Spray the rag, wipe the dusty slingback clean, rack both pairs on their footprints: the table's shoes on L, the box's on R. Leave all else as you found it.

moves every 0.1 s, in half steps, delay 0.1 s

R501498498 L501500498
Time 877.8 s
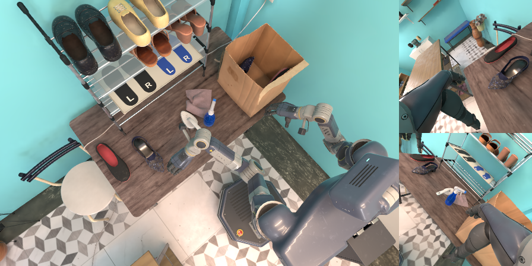C572 R606783358493600498416495554096t515488623i521606624m504606625r487607622l472604602e681791330 L487797309498600507578497563096t515512623i521394624m504394625r487393622l472396602e571783292

L501498498
L498496499500502500500
L497494501500506500500
L495490504501512498500e489500499
L494484506501516498500e485502499
L492482507501522498500e482502499
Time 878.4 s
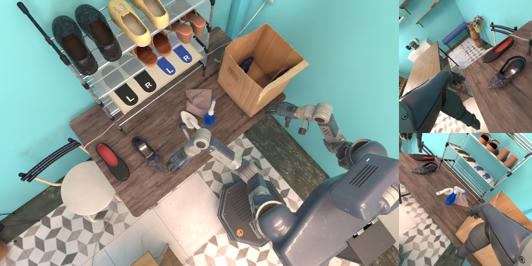C572 R607783358493600498416495554096t515488623i521606624m504606625r487607622l472604602e681791330 L486795311499600507582497558096t515512623i521394624m504394625r487393622l472396602e569783292

L490478510500526500500e480502498
L489472512498530499500e478500499
L491468513497536501500e474500497
L490466515496540503500e473502495
L490464515494544503500e469502494
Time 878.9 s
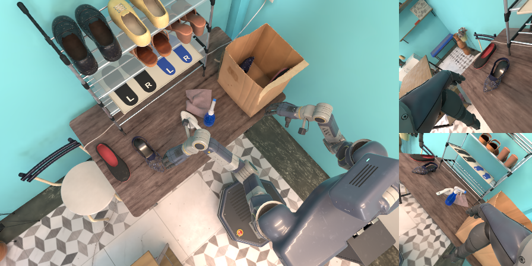C572 R607783358493600498416495554096t515488623i521606624m504606625r487607622l472604602e681791330 L483787315501600504596498528096t515512623i521394624m504394625r487393622l472396602e563783291

L490458515492550507500e465502492
L491454513490554510500e465502490
L493454512486556513500e463502489
L495454513482560515500e460502485
L495452513481564519500e459502482
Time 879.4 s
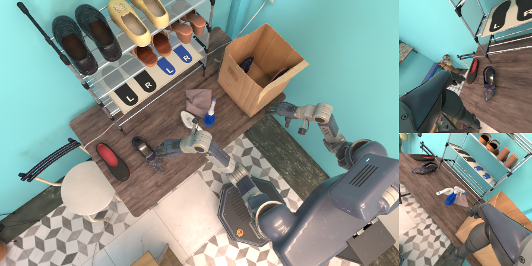C572 R607783358493600498416495554096t515488623i521606624m504606625r487607622l472604602e681791331 L480775319490599492596507475096t515512623i521394624m504394625r487393622l472396602e553784288

L498452512476568523500e458502481
L501454514471572528500e457502479
L505454516469574531500e455500473
L508456518467576535500e455498471
L512462525464580537500e450498466
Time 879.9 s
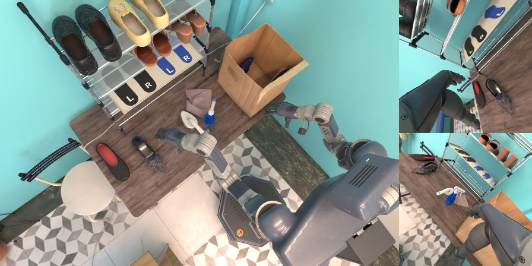C572 R606783358493600498416495554096t515488623i521606624m504606625r487607622l472604602e681791330 L479763323459590483560513421096t515512623i521394624m504394625r487393622l472396602e541784281

L517468532465584540500e446496461
L521476537465584538500e446494457
L525488538469582536500e445490454
L528500536476576528500e449490452
L531512531480570521500e453488449
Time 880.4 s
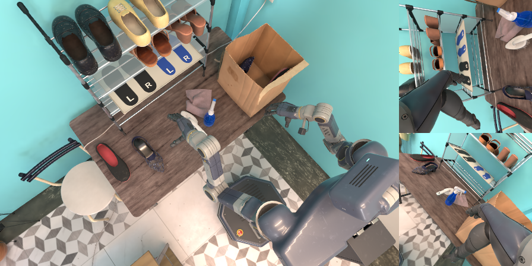C572 R606783358493600498416495554096t515488623i521606624m504606625r487607622l472604602e681791331 L483756334424565505484489402096t515512623i521394624m504394625r487393622l472396602e526782269

L534520525482566515500e456486446
L534528516486562508500e461486447
L535532508487556502500e465486447
L537536500489552499500e469484444
R501500498 L538538493493550496500e473486442
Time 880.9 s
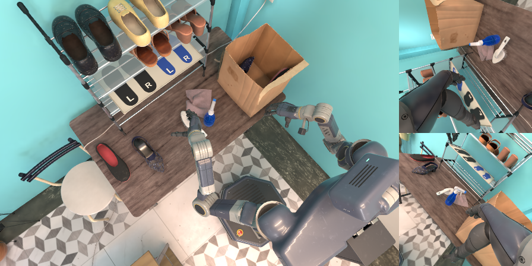C572 R606783358493600498416495554096t515488623i521606624m504606625r487607622l472604602e681790330 L494764341433561542431470434096t515512623i521394624m504394625r487393622l472396602e516778254

L535540485495544493500e476486444
L534538480494540490500e481484447
L531534476496536486500e485484448
L530530475499530486500e488486450
L528528474501526485500e492488452
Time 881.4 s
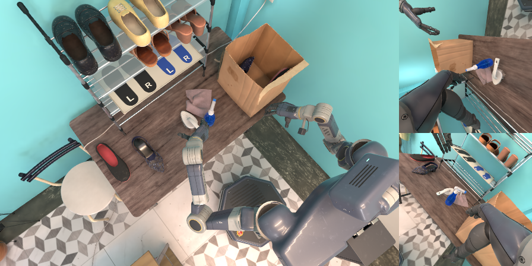C572 R606783358493600498416495554096t515488623i521606624m504606625r487607622l472604602e681791330 L505775337459568560409476465096t515512623i521394624m504394625r487393622l472396602e511775238

L526522473502522483500e494488456
L522518473502518483500e495488459
L519514474504516484500e497488464
L517512477503512486500e499490468
L513510480502510488500e499490472
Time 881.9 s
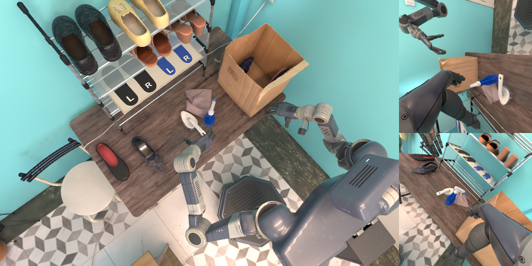C572 R606783358493600498416495554096t515488623i521606624m504606625r487607622l472604602e681791331 L511780330480570568402491481096t515512623i521394624m504394625r487393622l472396602e511772227

L512506482504508489500e501492478
L510504485503504490500e502496480
L506504489502502492500e500496487
L504502493503502495500e499496493
L505500496501502498500
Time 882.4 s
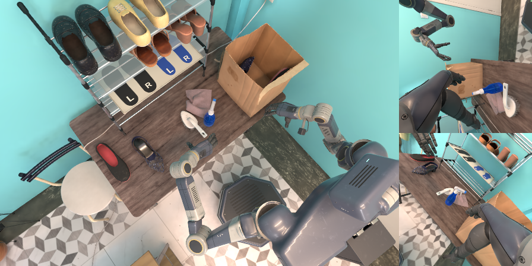C572 R606783358493600498416495554096t515488623i521606624m504606625r487607622l472604602e681791331 L513781327489570571401500485096t515512623i521394624m504394625r487393622l472396602e512770221

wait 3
L501498498
hold
L502496496
hold
hold
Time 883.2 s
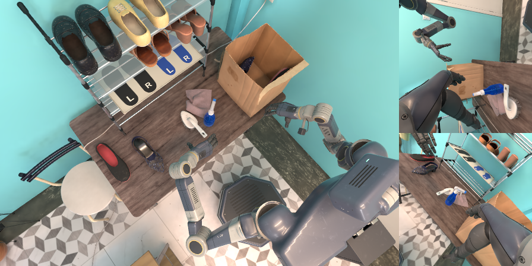C572 R606783358493600498416495554096t515488623i521606624m504606625r487607622l472604602e681791331 L514781327489570571401500485096t515512623i521394624m504394625r487393622l472396602e511770221

R501496498t500501500i500499500m500499500r500499500
R493474501500504504500t500504501i500498501r500495500l500497502
R485448506497508510500t500522504i500488503m500491500
R478426511495510513500t500506501i500496501m500499500
R472412510496512516500t500497499i500501500m500498500
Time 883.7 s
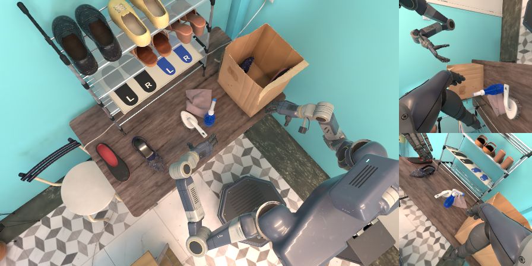C572 R604775359488599497418492557084t515500626i521598626m504601625r488602622l472602604e679785341 L514781327489570571401500485096t515512623i521394624m504394625r487393622l472396602e511770221

R468414505495516518500i500504499
R465424497495518522500m500499500e469456552
R463444484494522524500t500498500
R458462473493526526500
R452482462493530530500
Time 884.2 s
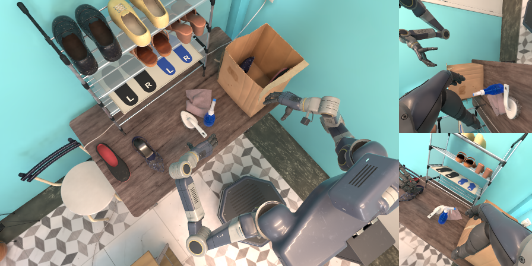C572 R593755358469595495433481571094t515492624i521601626m504601625r487602622l472601604e669775354 L514781327489570571401500485096t515512623i521394624m504394625r487393622l472396602e512770221

R447498455492532532500
R444514444489534533500
R443524437488536534500e452544455
R449534435490536535500e461550442
R456542439488534534500e474554431
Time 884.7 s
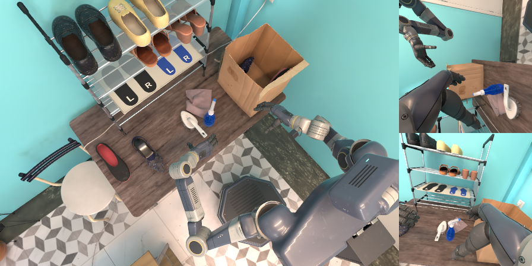C572 R575758341438579502470474592094t515492624i521601626m504601625r487602622l472601604e656786343 L513781327489570571401500485096t515512623i521394624m504394625r487393622l472396602e512770221

R465550447485530531500e498556417
R473558453486526529500e523552408
R487560466488518523500e546544407
R498556474488512518500e559530421
R501554478486508517500e555504478
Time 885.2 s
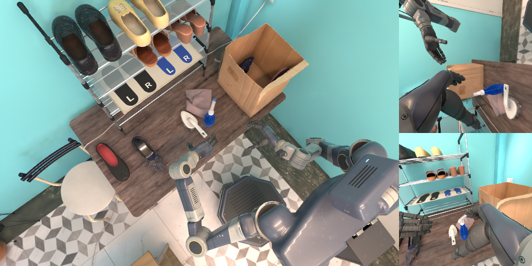C572 R568772330423564508495482598094t515492624i521601626m504601625r487602622l472601604e664798320 L513781326489570571401500485096t515512623i521394624m504394625r487393622l472396602e511770221

R505564478484506516500e552472556
R512578482483504514500e550454589
R518580485483504514500e543458567
R516570484484504512500e533472536
R512548486488502509500e520484518
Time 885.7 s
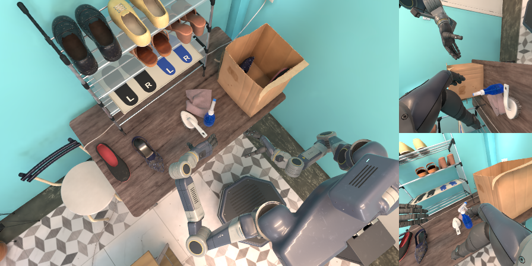C572 R570792325414551504503497600094t515492624i521601626m504601625r487602622l472601604e676790335 L513781327489570571401500485096t515512623i521394624m504394625r487393622l472396602e512770221

R507520492
hold
hold
hold
hold
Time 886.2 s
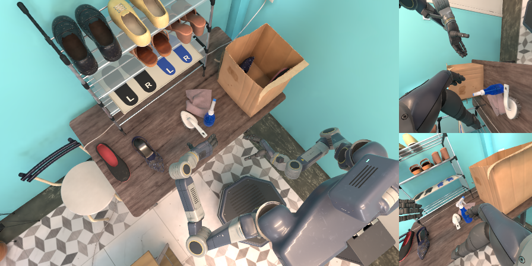C572 R570795324413550502503500600094t515492624i521601626m504601625r487602622l472601604e677789336 L513781327489570571401500485096t515512623i521394624m504394625r487393622l472396602e511770221

hold
R504498497
hold
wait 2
R504504497 L503504499
R504516497e500516500 L503516499e500518500
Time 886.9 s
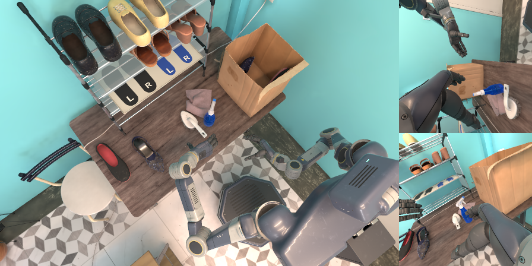C572 R570795324413550502503500600094t515492624i521601626m504601625r487602622l472601604e677789336 L513781327489570571401500485096t515512623i521394624m504394625r487393622l472396602e512770221

R503532499e500536500 L503532499e500534500
R502544501e500544500 L503544499e502544501
R501548498e502540501 L503548499e504546500
R503544499e502538501 L503544499e503542499
R503538499e500538500 L504536497e500538500
